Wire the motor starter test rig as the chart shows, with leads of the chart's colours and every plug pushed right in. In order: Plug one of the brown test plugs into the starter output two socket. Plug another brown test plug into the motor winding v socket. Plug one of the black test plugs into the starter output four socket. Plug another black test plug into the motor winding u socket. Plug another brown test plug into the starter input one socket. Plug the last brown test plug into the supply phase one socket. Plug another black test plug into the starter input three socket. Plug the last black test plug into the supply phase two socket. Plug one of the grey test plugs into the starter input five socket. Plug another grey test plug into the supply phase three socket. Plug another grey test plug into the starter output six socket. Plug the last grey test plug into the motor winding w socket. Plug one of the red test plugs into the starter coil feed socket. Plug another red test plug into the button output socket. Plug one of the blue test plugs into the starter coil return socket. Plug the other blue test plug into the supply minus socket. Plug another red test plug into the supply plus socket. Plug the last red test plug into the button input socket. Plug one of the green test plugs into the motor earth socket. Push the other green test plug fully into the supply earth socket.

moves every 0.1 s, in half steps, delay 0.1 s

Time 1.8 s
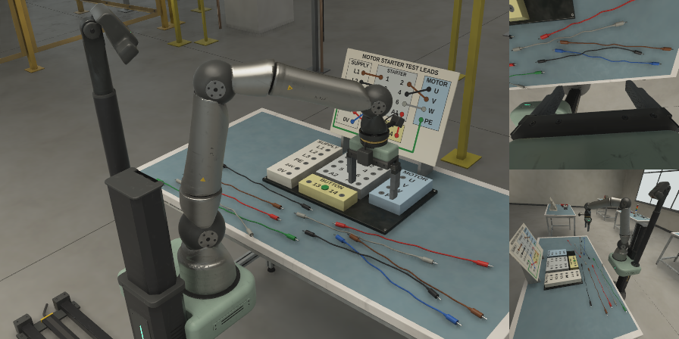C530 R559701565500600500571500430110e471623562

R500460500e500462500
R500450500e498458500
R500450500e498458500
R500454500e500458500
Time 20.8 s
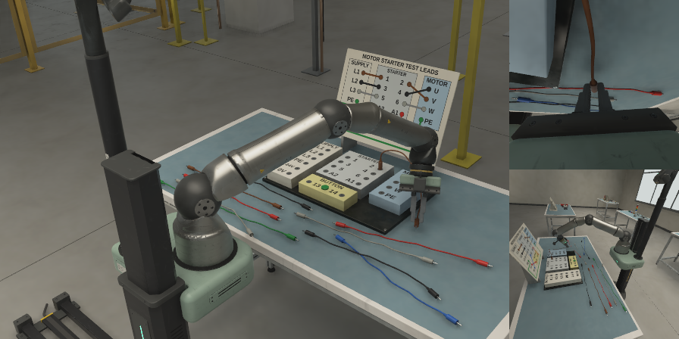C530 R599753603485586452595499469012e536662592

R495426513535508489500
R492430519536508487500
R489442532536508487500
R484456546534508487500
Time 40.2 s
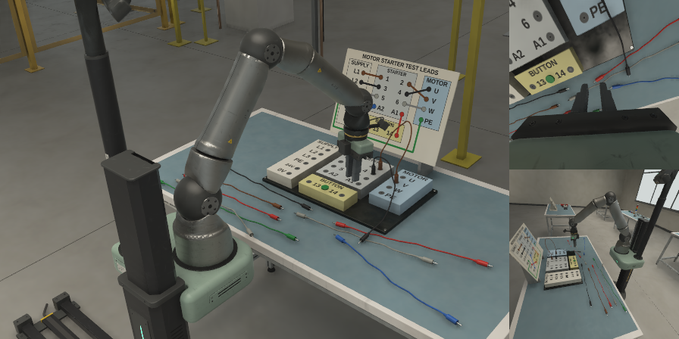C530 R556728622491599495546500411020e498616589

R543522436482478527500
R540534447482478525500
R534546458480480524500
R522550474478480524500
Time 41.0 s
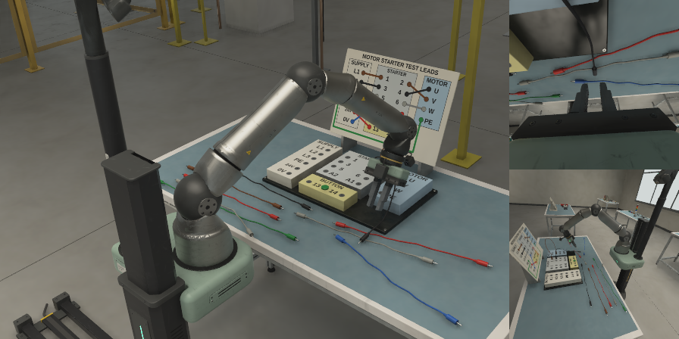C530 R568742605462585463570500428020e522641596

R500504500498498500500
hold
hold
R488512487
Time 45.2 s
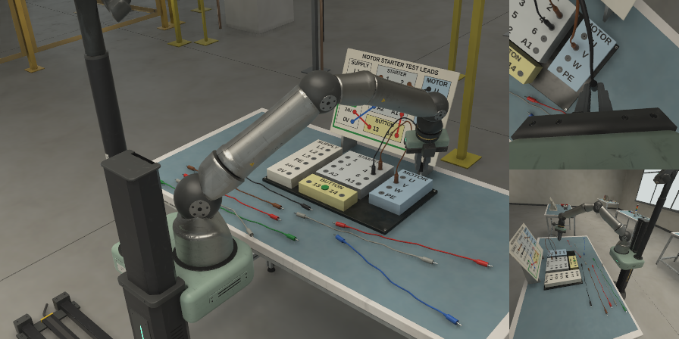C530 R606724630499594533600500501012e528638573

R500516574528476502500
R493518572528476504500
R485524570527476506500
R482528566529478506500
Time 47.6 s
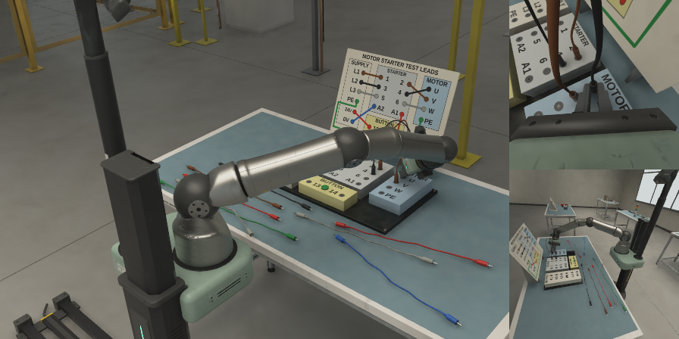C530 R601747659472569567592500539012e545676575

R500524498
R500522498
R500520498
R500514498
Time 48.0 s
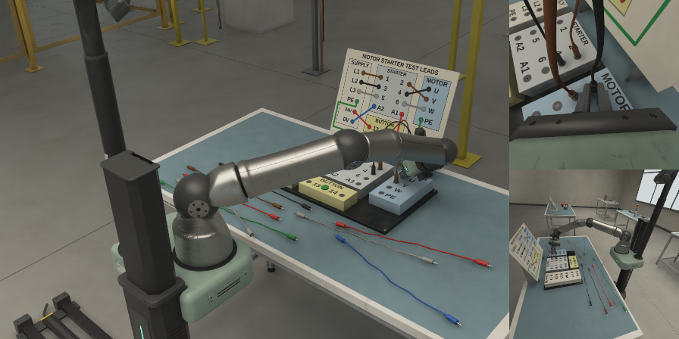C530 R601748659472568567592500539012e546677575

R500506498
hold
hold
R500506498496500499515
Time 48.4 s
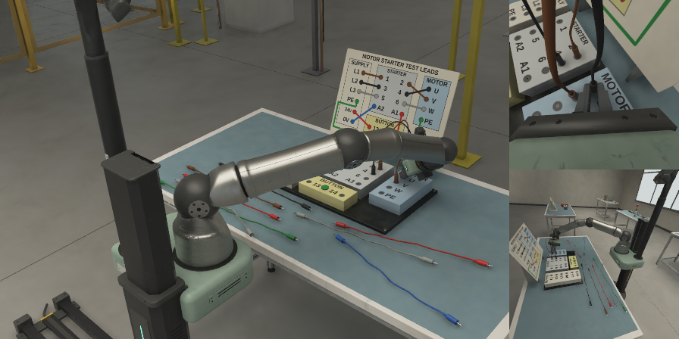C530 R601748659472569567592500539012e545676575

R500506498498500500508
hold
hold
hold
hold
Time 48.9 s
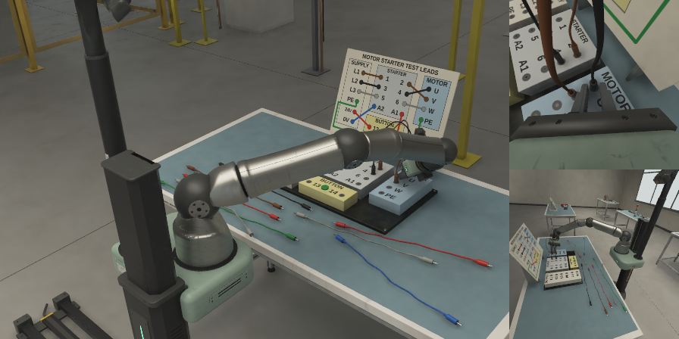C530 R601749659472570566592500539020e545677575

R504488491
R509476479
R517456461498498500500
R522440445494498499500
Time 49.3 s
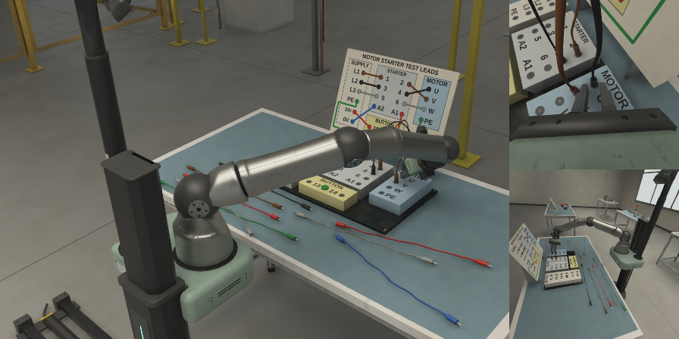C530 R602745656472570566592500539020e545675574

R520432435489498496500
R515430432481496492500
R496440425476496489500
R471454424476494489500
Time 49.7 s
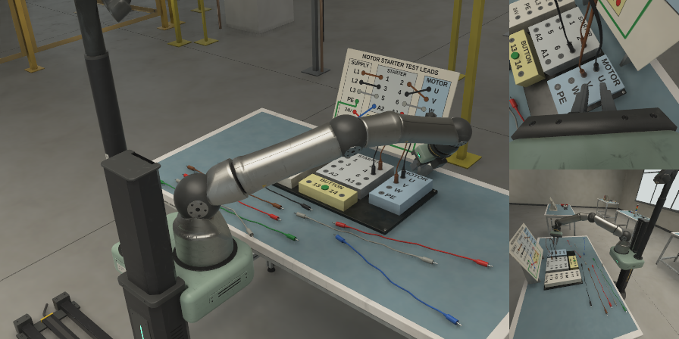C530 R606730641474578557591500541020e543665569

R443474432474494488500
R421496448474494488500
R406506469474494488500
R401508485474492488500
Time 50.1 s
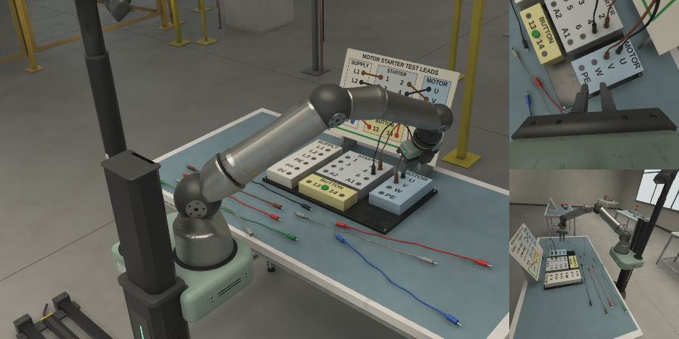C530 R592726628480589540590500544020e533642563

R399510503474492488500
R399508511476494489500
R400506519476492489500
R401506524474492486500
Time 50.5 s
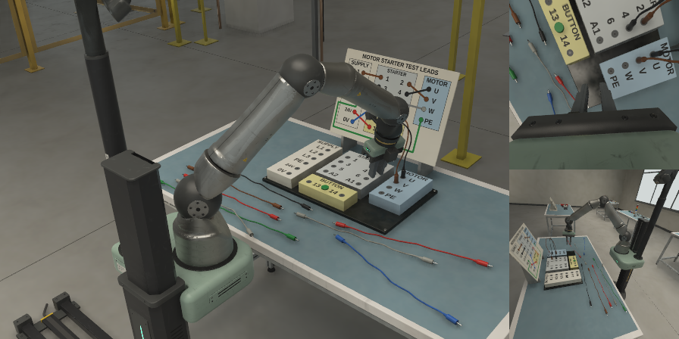C530 R570728629488597522587500549020e518625568

R402506528474492486500
R402506528476492487500
R401506530476492487500
R401504530477492485500
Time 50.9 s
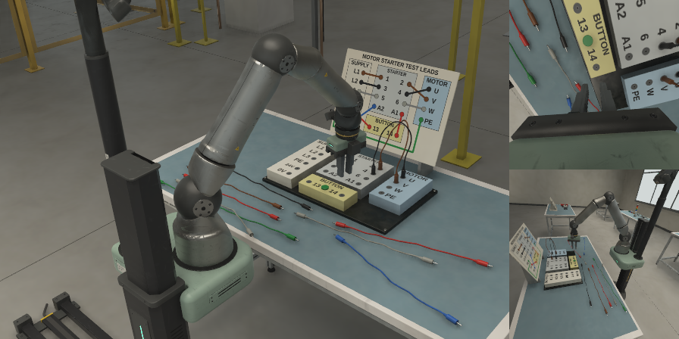C530 R549729635497600504584500554020e504616578

R403504532477492485500
R403504532479492485500
R403506532479490485500
R403506532477490485500
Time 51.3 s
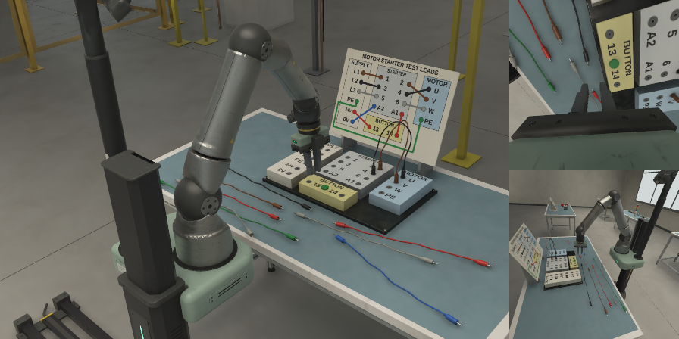C530 R527730642509599487581500559020e491612589

R405510533477490483500
R405516533479490483500
R407522531481490484500
R416530529481490484500
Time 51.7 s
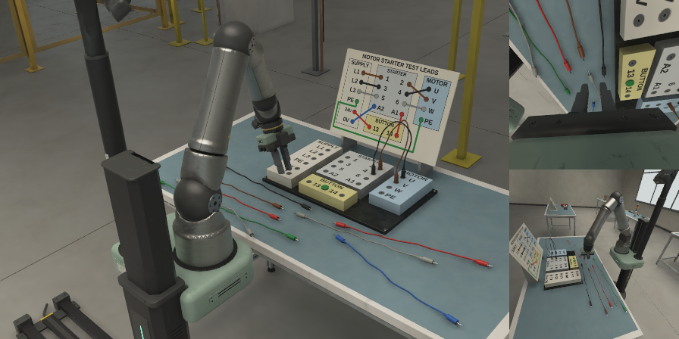C530 R506733649523593473576500565020e481614601

R436538523481492484500
R455542517483492484500
R478536507486492489500
R491524502491494492500
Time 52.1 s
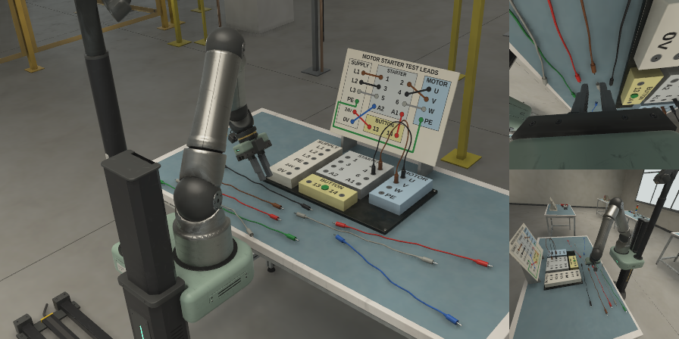C530 R493741653537585463571500570020e474621615

R498512500
hold
hold
hold
R508508493497500497506
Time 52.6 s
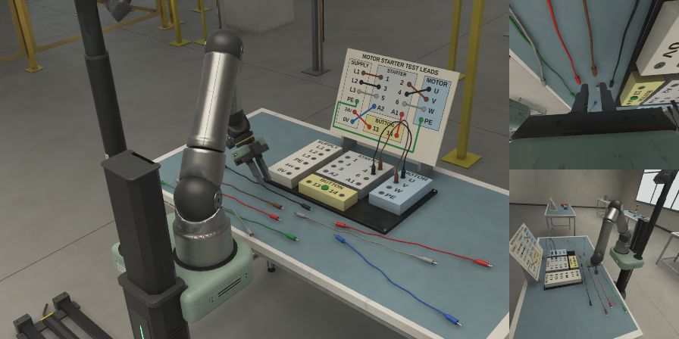C530 R493744653539583461570500571020e473624619

R518518483491500492500
R525532477488498489500
R529542471486498487500
R526548475487498485500
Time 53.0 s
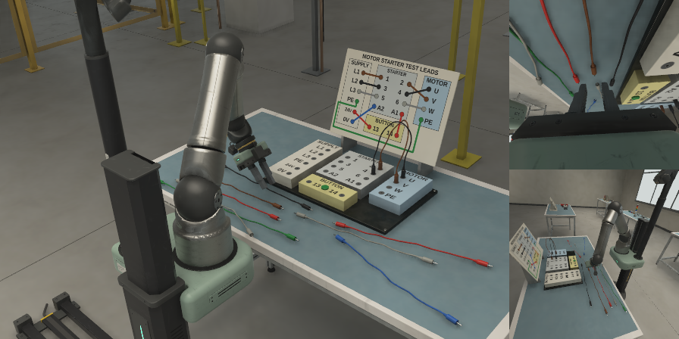C530 R496746651543580458570500571026e473627623

R520548482488498487500
R511542488493498492500
R506534493
R502522498
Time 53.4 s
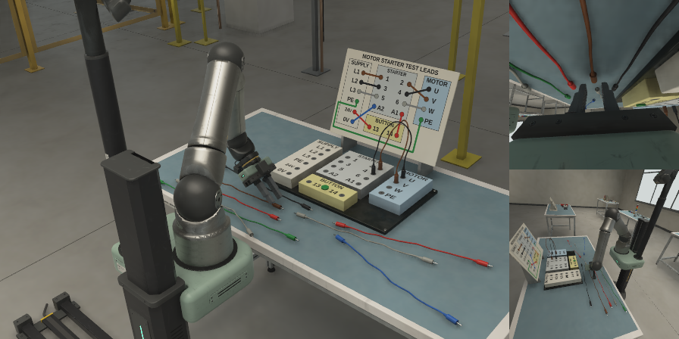C530 R501758646551571451569501572026e473636631

R502514500
hold
hold
R500500500
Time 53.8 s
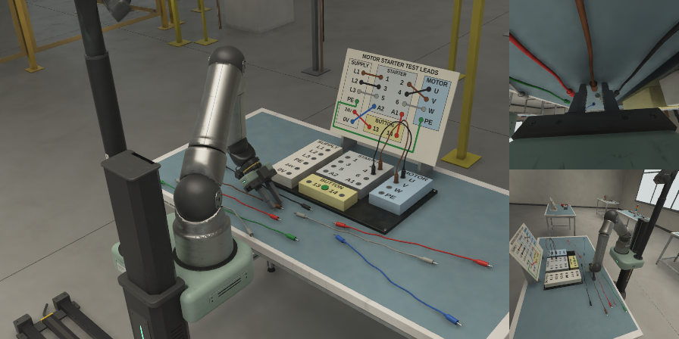C530 R501761645551571451569500573026e473639633

hold
R500500500500500500474
hold
hold
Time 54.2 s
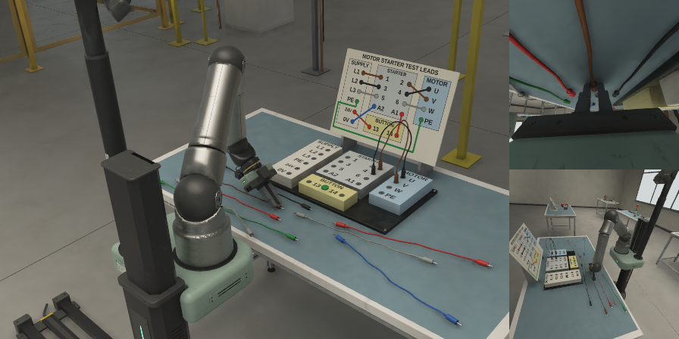C530 R501761645551571452569500573012e473639633

hold
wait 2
R500490500
R500476500502502502500
R501456504507508508500
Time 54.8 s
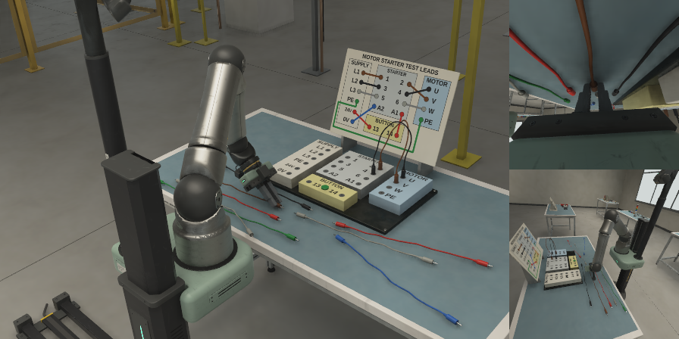C530 R501760646551571452569500573012e473638632

R504440509512514513500
R505430513517520516500
R507428522521522517500
R509432533523522517500
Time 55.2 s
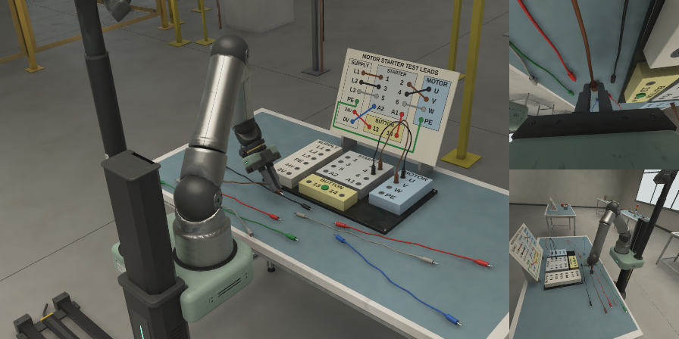C530 R502746648538581455577500564012e476628622

R513440544523524517500
R515452552523524517500
R518464559525522516500
R519476563528522514500
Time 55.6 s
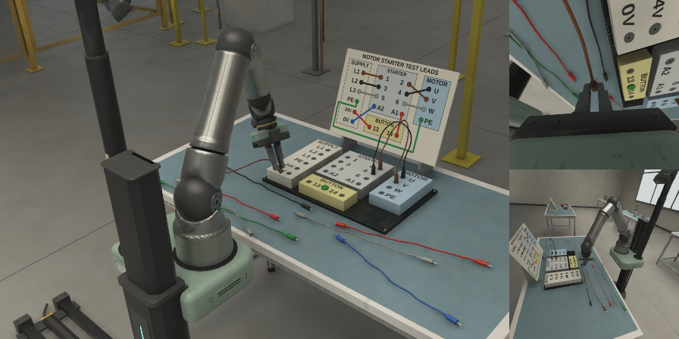C530 R505734658520592465587501550012e481621612

R522484566526522512500
R529490566526522512500
R533494564528522510500
R539494557529522508500
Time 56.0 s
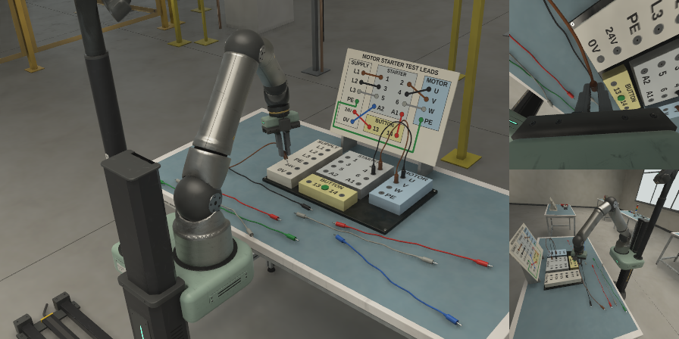C530 R510730673506598482594500534012e486622611

R546494551529522508500
R557494541529522506500
R565494532529522506500
R567494521530522504500
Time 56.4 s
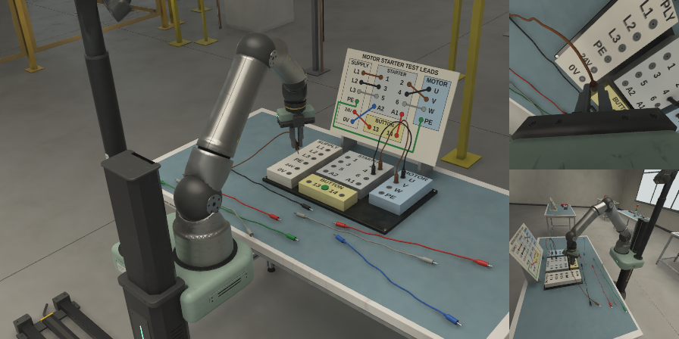C530 R521729683499600503598500518012e493624609

R571494511530522502500
R572494505531524500500
R573496502531524500500
R572500499529522500500
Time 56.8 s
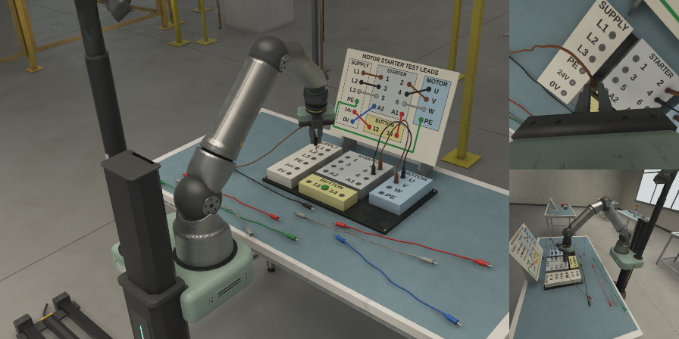C530 R537728686500597526600500500012e501625603

R571502501529522498500
R567506510529522496500
R563510520529522496500
R555520528530522494500
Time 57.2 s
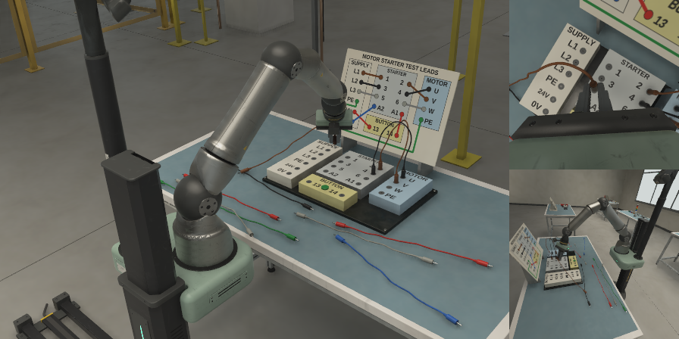C530 R552729687507589545599500484012e508626596

R546526534528522492500
R533532536526522491500
R522538531526520491500
R512538521520514492500
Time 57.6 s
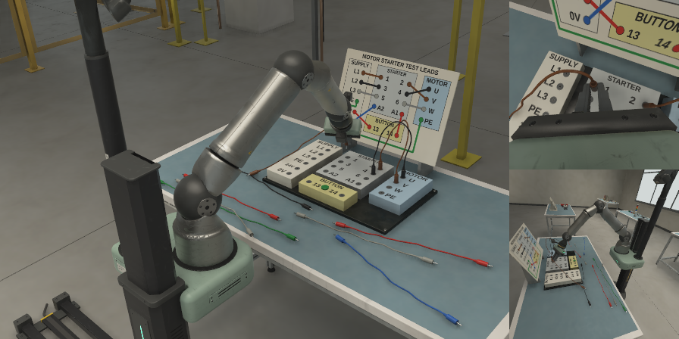C530 R562735694521577560595500467012e515632596

R506532511511508494500
R501524506506504499500
R499516504502502500500
hold
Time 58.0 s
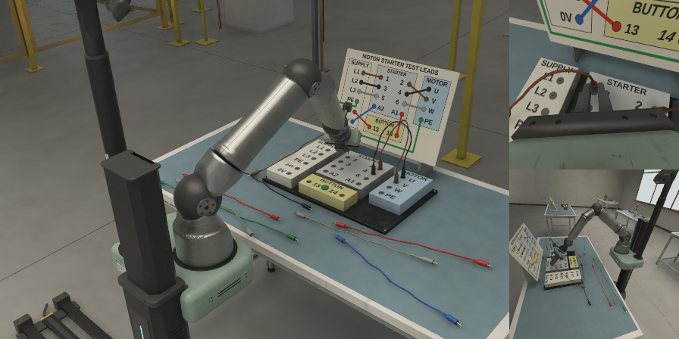C530 R563741696527571565592500462012e520638597

R498502502
hold
hold
hold
R500504502502500498500
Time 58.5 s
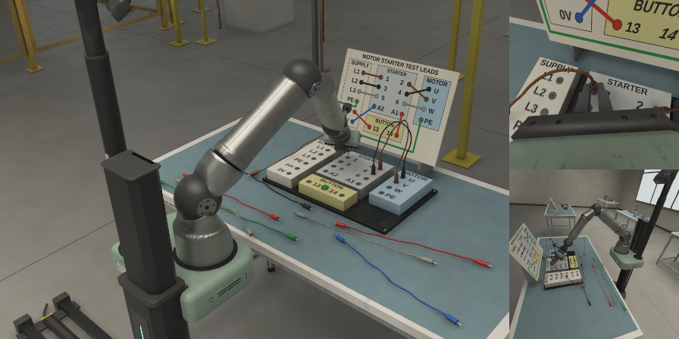C530 R563742697527571565592500462012e520639598

R498508502504498499500
R498512502
R500512500
R500512500
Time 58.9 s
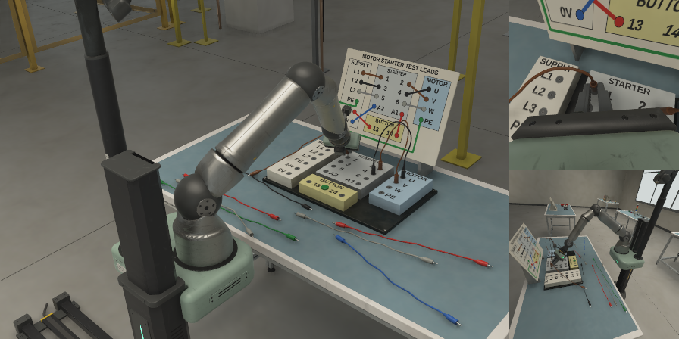C530 R563744697526570567593500463012e522641597

R500512500
R500514500
R500518500
R500520500
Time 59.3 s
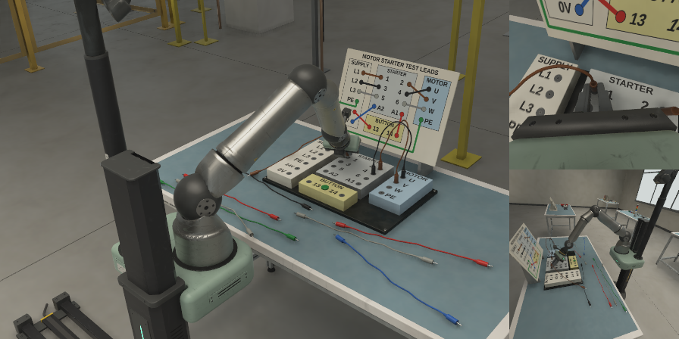C530 R562746697527569567593500463012e523642597

R500522498
R500526498
R500524500
R500520498
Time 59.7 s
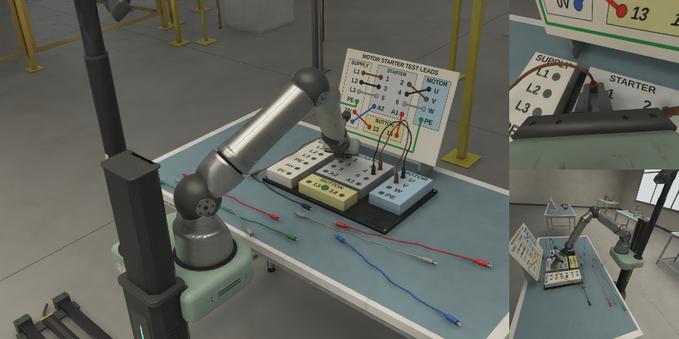C530 R563748697527568568593500463012e525644597

hold
R500512498
R500506498
hold
R500504498
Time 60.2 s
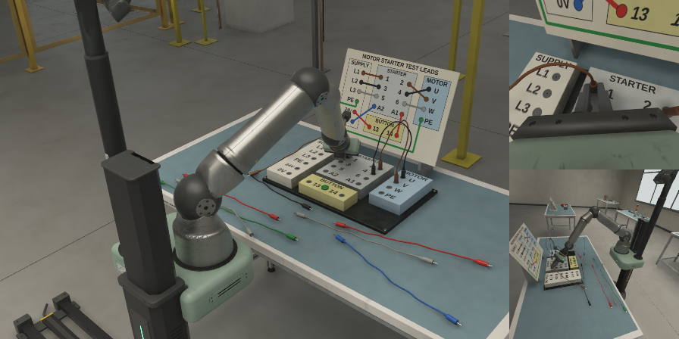C530 R563748697527569567593500463012e524644597

hold
hold
R500504498498500500515
R500504498498500500508
hold
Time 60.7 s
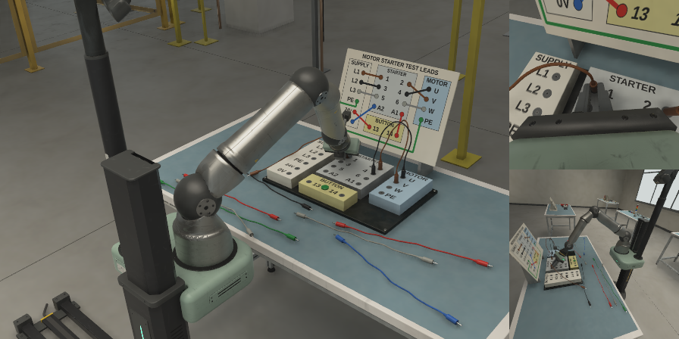C530 R563748697527569567593500463019e524644597

hold
hold
hold
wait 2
R496492491
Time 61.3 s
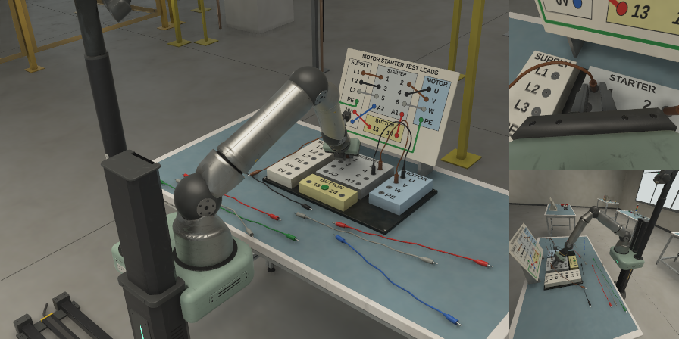C530 R563748697527570567593500463020e524644598

R492482482
R486464468498502502500
R481452457495504503500
R476444450489510506500
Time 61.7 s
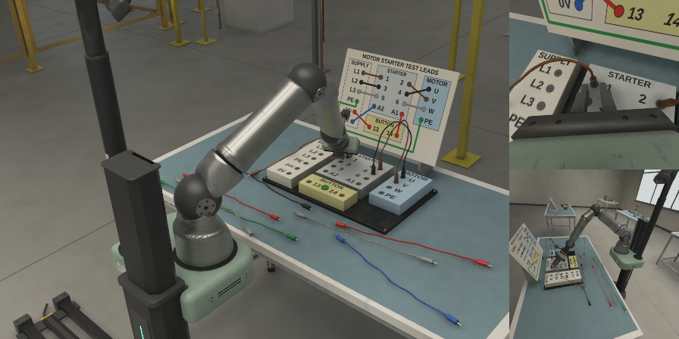C530 R561744693527570566593500462020e522639595

R474442449479516510500
R466440458475520513500
R457440464472524514500
R441448479474524517500e374454544
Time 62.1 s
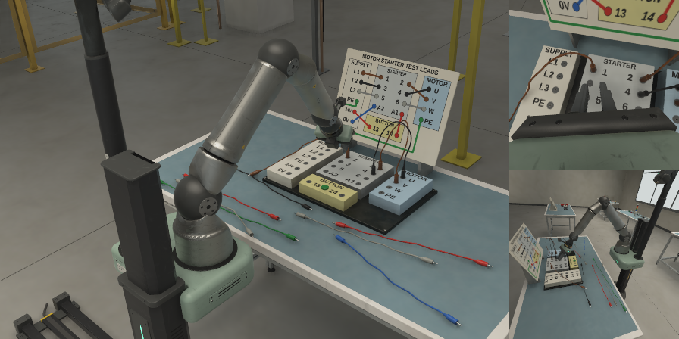C530 R555732682528580553588501453020e503622596

R427460496474524517500e395474541
R424478510474524517500
R421490524475524519500
R420502530475524519500
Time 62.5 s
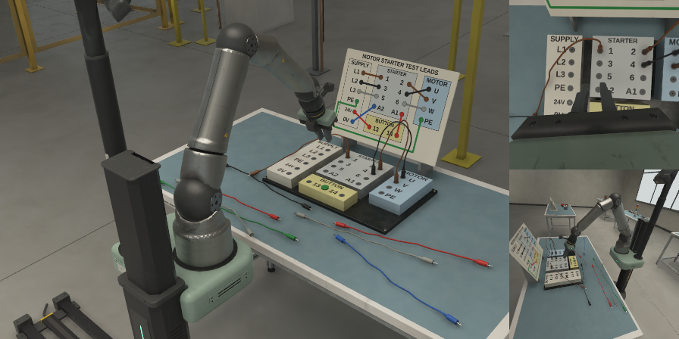C530 R540723681525591533578501438020e480616605

R421510532477524520500
R423514534479524522500
R425516535478524524500
R425520535480522524500
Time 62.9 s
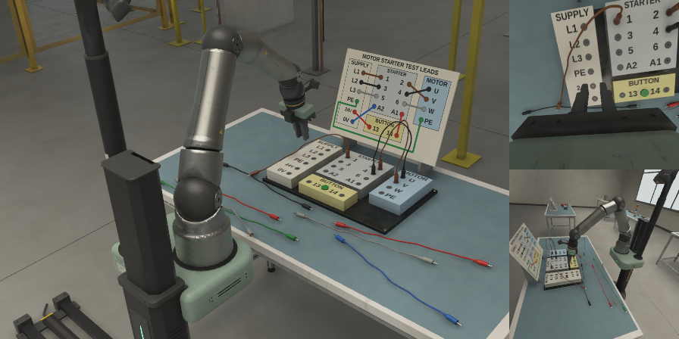C530 R523724687514598513565501424020e472620615

R425522535482522525500
R425524533484522525500
R428528531486524526500
R435538527486524528500
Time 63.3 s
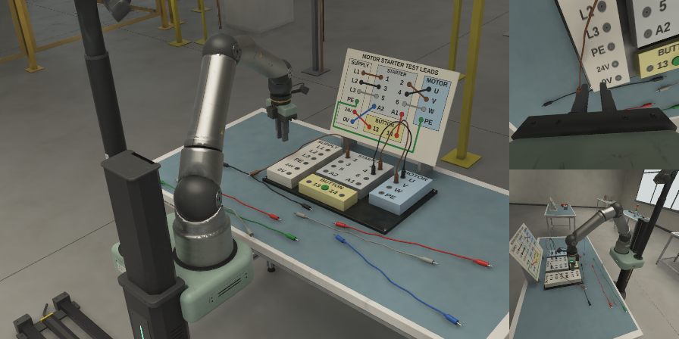C530 R506729695497600498551500414020e471629625

R446548523488522528500
R464552515490522527500
R480548506493520525500
R491536504493516521500
